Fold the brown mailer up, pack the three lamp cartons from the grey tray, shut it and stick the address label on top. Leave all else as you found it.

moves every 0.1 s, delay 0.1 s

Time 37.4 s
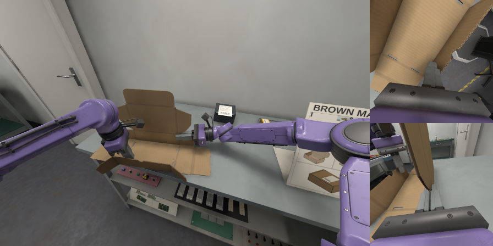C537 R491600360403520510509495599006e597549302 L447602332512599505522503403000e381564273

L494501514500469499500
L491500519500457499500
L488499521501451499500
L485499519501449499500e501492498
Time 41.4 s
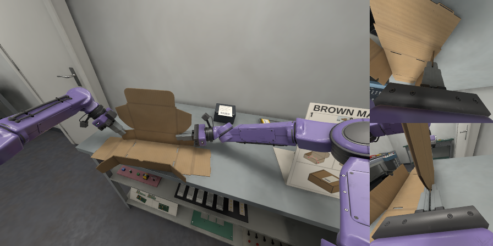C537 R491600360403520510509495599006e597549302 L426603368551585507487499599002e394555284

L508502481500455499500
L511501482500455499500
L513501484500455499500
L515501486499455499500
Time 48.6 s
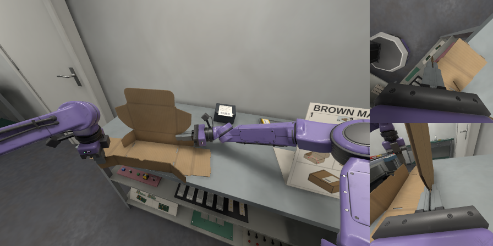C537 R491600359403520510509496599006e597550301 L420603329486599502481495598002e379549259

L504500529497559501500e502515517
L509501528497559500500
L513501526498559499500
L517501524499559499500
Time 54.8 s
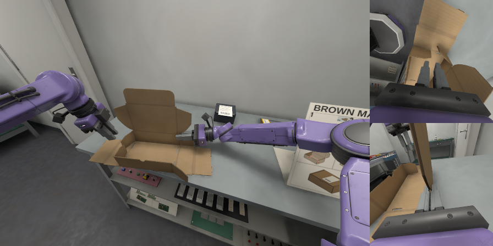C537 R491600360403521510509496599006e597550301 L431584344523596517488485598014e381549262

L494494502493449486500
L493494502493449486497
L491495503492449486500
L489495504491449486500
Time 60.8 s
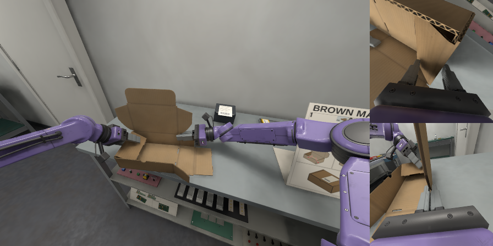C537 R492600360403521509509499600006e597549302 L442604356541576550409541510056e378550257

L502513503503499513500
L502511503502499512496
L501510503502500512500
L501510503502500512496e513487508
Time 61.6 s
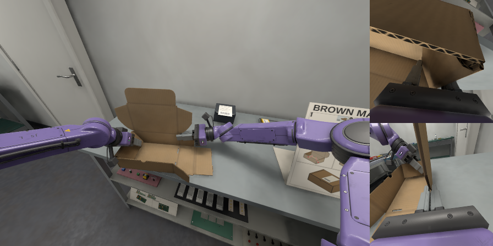C537 R491600360403521509509499600006e597549302 L442608357516581556401512511045e386539261

L497506502501500513500
L498506502501500512500
L498505502501500509500
L497504502500500506490
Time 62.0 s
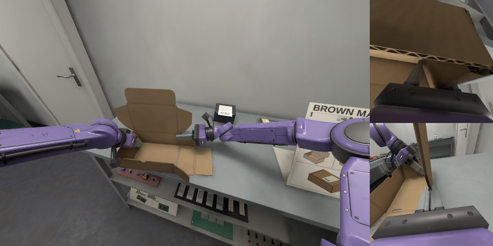C537 R491600360403521509509499600006e596549301 L441609357505582558401498511043e392534263

L496503502500500503490
L496503502500500503490
L494502502500499503490
L491502503500499503490
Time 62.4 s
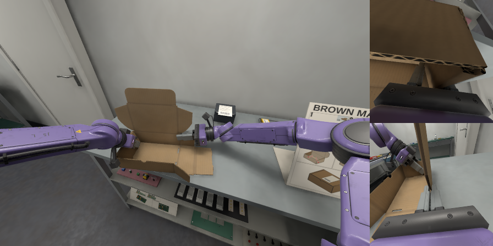C537 R492600360403521510509498600006e597549301 L440609357503581558401495512033e393533263

L491502503500499505490
L491502503500499505490
L493503502500499506490
L494503502500498506490
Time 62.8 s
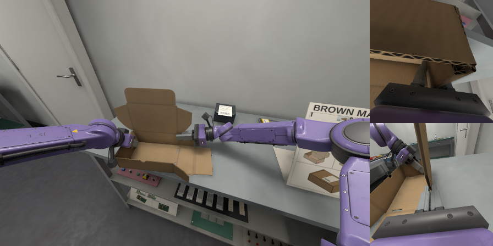C537 R491600360403521509509499600006e596549301 L439609357504581558401496512024e391534262

L496503502500498505490
L497503502499499505490
L498503502499499504491
L499503502499499504492
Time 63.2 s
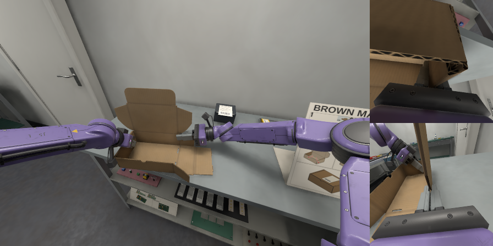C537 R492600360403521509509499600006e597549301 L438609357502581558401495512015e392533262

L500503501500499504493
L500503501500499504493
L500503501500499503493
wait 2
R497502500500500500529
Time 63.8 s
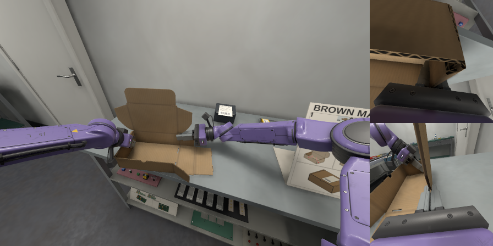C537 R492600360403521509509498600006e597549301 L438609357502581558401494511014e392533262

hold
hold
hold
hold
hold
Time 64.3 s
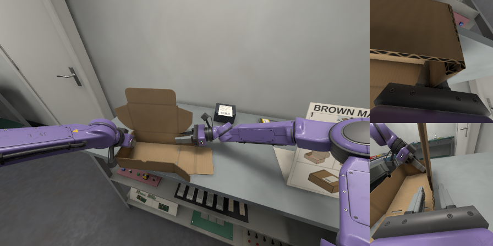C537 R491601360403521509509498600035e596549302 L438609357502581558401495511014e392533262

R503500500
R517500499
R532500497
R545500496e520493482
R550501495500499500500e521492480
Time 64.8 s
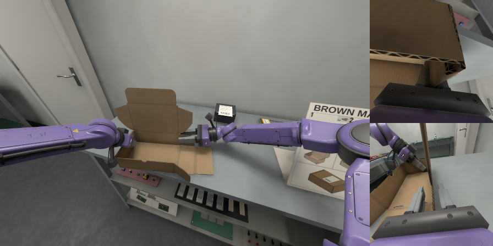C537 R497600359403521510510498600035e599549300 L438609357502581558401495511014e392533262

R551501495e517488480 Le502500504
R549499493e516489479
R537489486e513483475
R522477478e508475471
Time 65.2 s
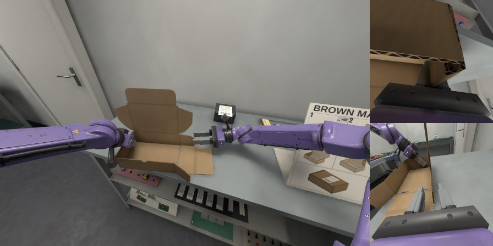C537 R513600357403521509509498600035e605546293 L438609357502581558401495511014e392533262

R511467472e506472467 L498503501499500504500
R506465471e507474466
R503474478e506483474
Re503491486
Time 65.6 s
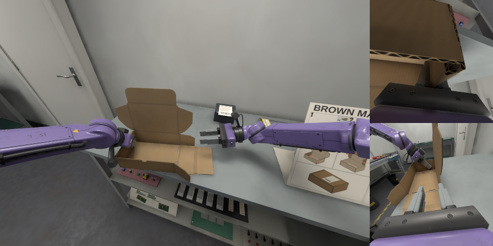C537 R517591349403521510509498600035e608538283 L438609357502581558401495511014e391534262

R500495495
R500498499
hold
hold
R488489486
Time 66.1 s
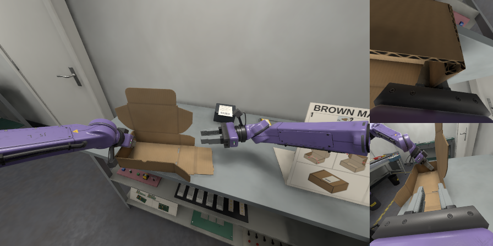C537 R517588347403521509509498600035e609536279 L438609357502581558401495511014e391534262

R477478472
R467468460
R463465455
R462464454
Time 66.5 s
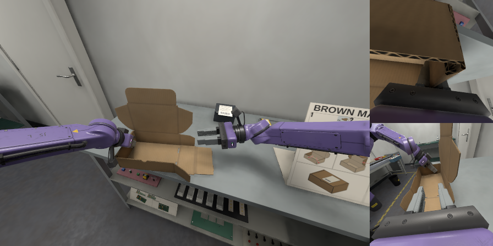C537 R512583341403521509509498600035e609533275 L438609357502581558401495511014e391534262

R465466457e499487475
R475475469
R486486482500500501500
hold
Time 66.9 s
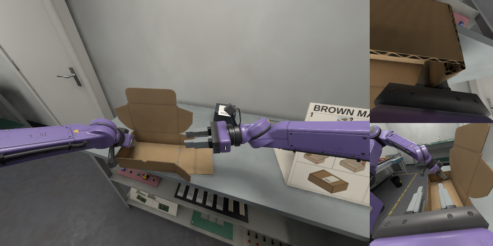C537 R501572327403522509509498600035e609528267 L438609357502581558401494511014e392534262

hold
hold
hold
R500500501
R499499503498501500500
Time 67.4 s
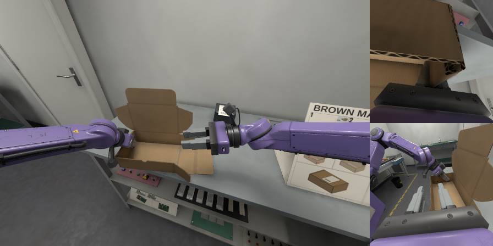C537 R499571325403521509509498600035e609528266 L438609357502581558401494511014e391534262

R497498507495504500500e498499502
R493497511491507500500e496498503
R490496516487511500500e494497505
R487495520483515501500e492496506
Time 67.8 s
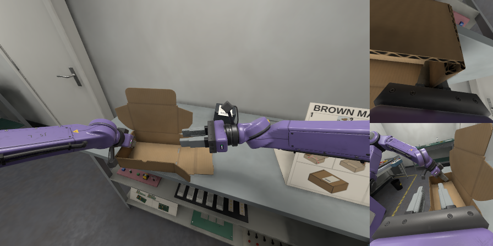C537 R498570327403522513514504599035e608527266 L438609357502581558401494511014e391534262

R484494523478519501500e490494507
R482494524473522502500e488494509
R480494525468525504500e486493511
R479496524464529506500e484493512
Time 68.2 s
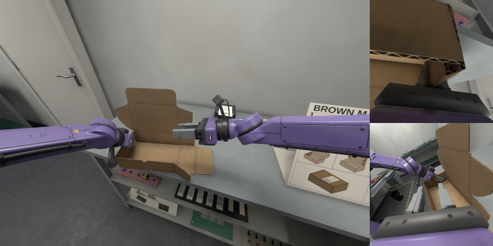C537 R493568334407526526533528590035e605526269 L438609357502581558401494511014e391534262

R478498521460532507500e482494513
R477502516456534508500e481495514
R478506509453536509500e479495516
R478511500451538510500e478496517
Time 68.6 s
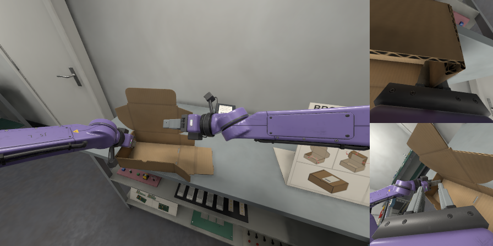C537 R485568341417535544555564554035e599523273 L438609357502581558401494511014e391534262

R480515490449539510500e477496517
R482519479449540509500e475497517
R484522467448541507500e474497517
R486524455449541504500e474498517
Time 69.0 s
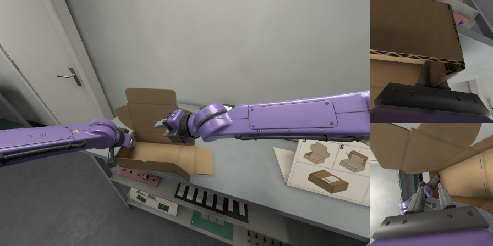C537 R479573338434555551557581486035e592522278 L438609357502581558401494511014e391534262

R490524444451540501500e474500517
R494521436454538497500e475501517
R499517430458536494500e476503517
R504513427462533491500e476504516
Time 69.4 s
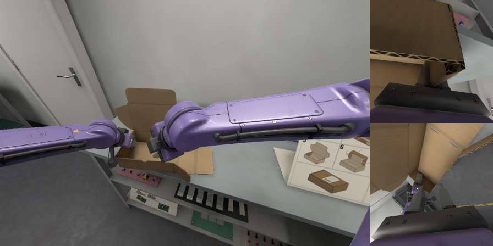C537 R476580320454579540536557426035e584521283 L438609357502581558401494511014e391534262

R508508427466530488500e477504515
R512503430471527486500e478505514
R515498435475523485500e480505513
R516494441480519485500e482505512
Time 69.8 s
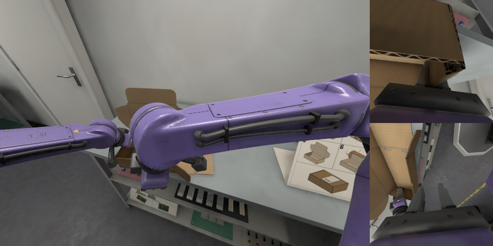C537 R479582297475595520511523403035e577522288 L438609357502581558401494511014e391534262

R517492449484515486500e484505510
R516491457487512487500e486505509
R514491466490510489500e488504507
R512492474493507491500e491503506
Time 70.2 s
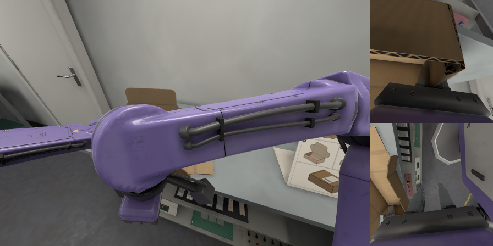C537 R484579281492600505496505400035e572524291 L438609357502581558401494511014e391534262

R509494482495505493500e493503504
R506496489e495502503
hold
hold
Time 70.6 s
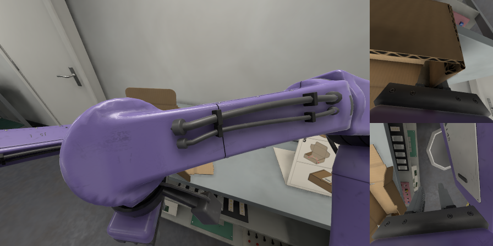C537 R487577275500600500491500400035e569525292 L438609357502581558401494511014e391534262

R500500500
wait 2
R498507521500500500491
R496514541500500500482e500515516
R495519559e500522522
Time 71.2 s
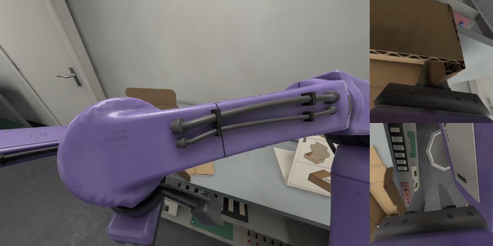C537 R487578275500600500491500400030e569525293 L438609357502581558401495511014e391534262

R495520565500500500491e499524523
R494518567e497524521
R494518567501500500494e495524520
R495523564e494525520
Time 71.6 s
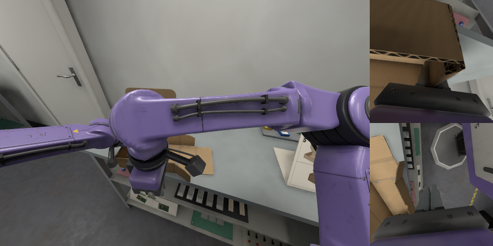C537 R485583294500600499491499400006e569532300 L438609357502581558401494511014e391534262

R496527557e494525519
R497523539
R498514522
hold
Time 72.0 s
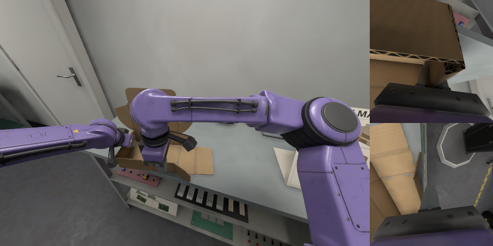C537 R483591312500600500491500400000e567540306 L438609357502581558401494511014e391534262

hold
hold
R498501505500502500500 L498503507500501504500
R496500510500504500500 L498503515500503504500
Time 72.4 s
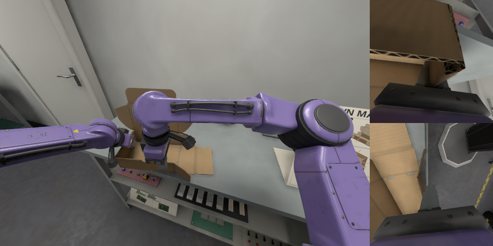C537 R483592314500600500491500400000e567541306 L438609357502581558401495511014e391534262

R493500517500506500500 L498503526500505504500
R491500522500507500500 L498503534500506504500
R491500523500507500500 L498503534500506503500
R491500519500506500500 L498503529500505503500
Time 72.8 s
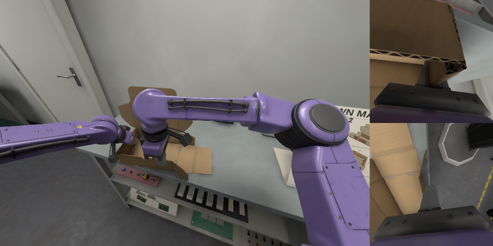C537 R481592319500600500486500401000e564541307 L438609363505581558402494517014e392536266

R494500513 L498503519
L498503511
hold
hold
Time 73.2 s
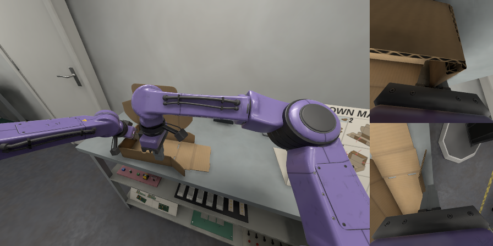C537 R479592323500600500481500402000e561541307 L439609370508581557403495522014e393538270

hold
hold
R500508499e503506503 L497503502500499505508
R500515498500501500500e502509505 L497503502501499506500
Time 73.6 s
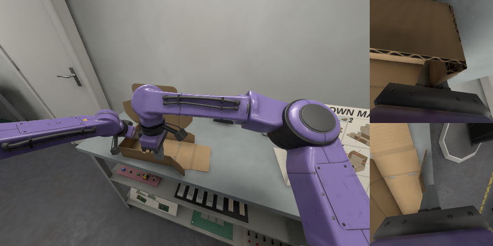C537 R479592323500600500480500402000e561541307 L439609371509581557403495522014e393538270

R499522497499502500500 L497504501501499506500
R499523498 L498504501500499505508
R500522503 L498504501500499504500
R502518509500501500500
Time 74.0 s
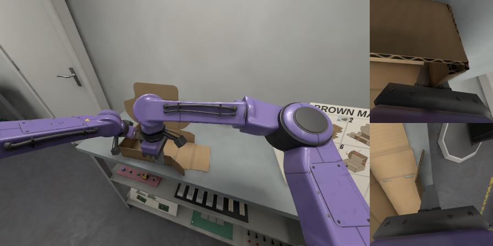C537 R478598322500600500479500402000e561544308 L438609371505581558403490522017e395537271

R503512514 L498507501
R503506514 L498510501
R503502513 L498513501500499502508e501504505
R503501512 L497516501
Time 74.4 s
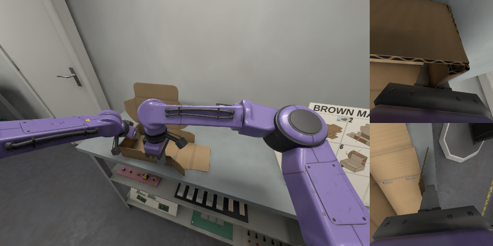C537 R479602326500600500478500402000e561546310 L438609371504581558403489522018e395537271

L497518502
R501501506 L497519502500499502508
L497519502
hold
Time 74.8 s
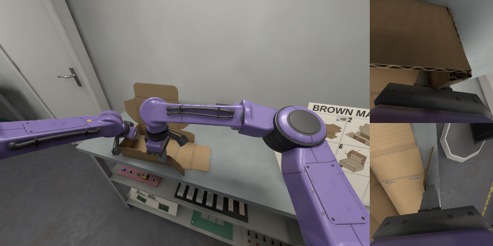C537 R479602329500600500478500402000e561547311 L438610371504582557403489522018e395538273

hold
R499501502 L497516503502499501500
R498501496 L498512503502499500500
R497501491e501500500 L499508503502499498500
